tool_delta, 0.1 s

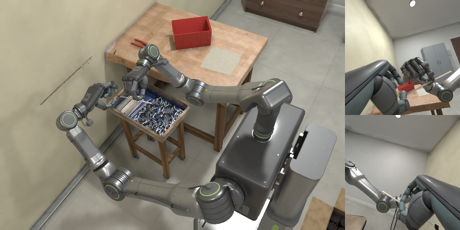R -212 1056 878, -5 65 -76, -42 -70 -57, 0, tips 23 47 129, 23 63 130, 8 54 74, -12 51 67, -26 50 61. L -306 1053 912, 64 63 44, -18 68 -71, 8, tips 21 -37 128, 21 -75 130, 7 -52 88, -12 -48 78, -26 -46 70. Camera 1601, -5 80 60, 100 6 0

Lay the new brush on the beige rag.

R501491496500500501500t497519487i503481485m500500500r500500500l500500501 L501504493500500500499t500500499i501501500m500500500r500499500l500500500
